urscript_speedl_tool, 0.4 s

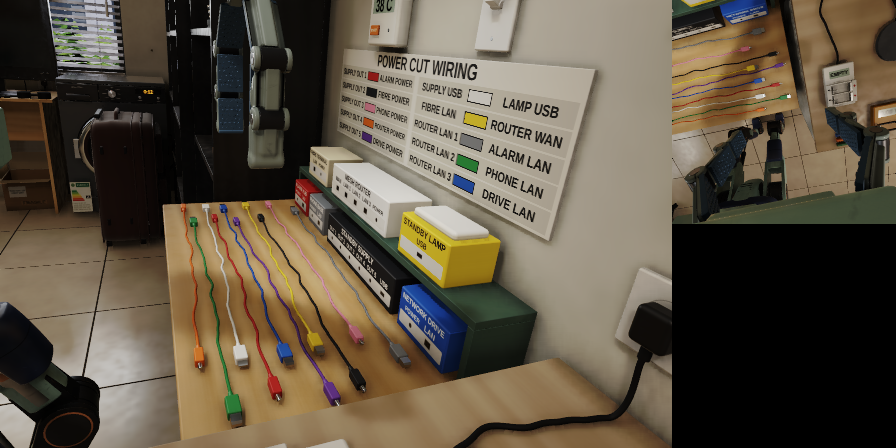R -73 80 396, 0 100 1, 40 1 -92, 122. Camera 1129, 3 36 93, 100 -8 0

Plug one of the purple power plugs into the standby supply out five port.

speedl(in_tool([0.043, -0.211, 0.060, 0.10, 0.09, -0.57]), a=5)
rq_move(156)
